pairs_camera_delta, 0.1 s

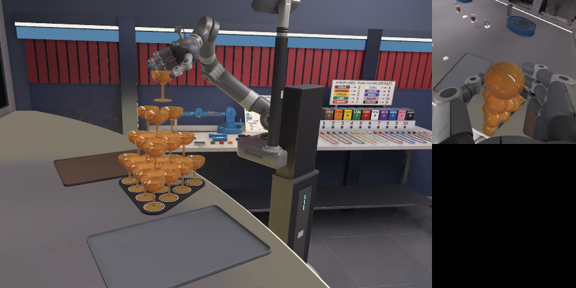R -186 -260 1259, -54 71 -45, -77 -21 60, 76, tips 0 -50 176, 30 45 178, 0 50 179, -30 45 178. Base. Camera 575, 3 -96 -29

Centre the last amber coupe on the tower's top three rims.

position x=+1 y=+9 z=-2 rotation rx=+0.1 ry=-0.6 rz=-1.0 grip=-16 thumb thumb_x=+0 thumb_y=+2 thumb_z=+0 index index_x=+0 index_y=+0 index_z=+0 middle middle_x=+0 middle_y=-5 middle_z=+0 ring ring_x=+0 ring_y=+0 ring_z=+0 | base forward=+0 left=+0 turn_left=+0.0
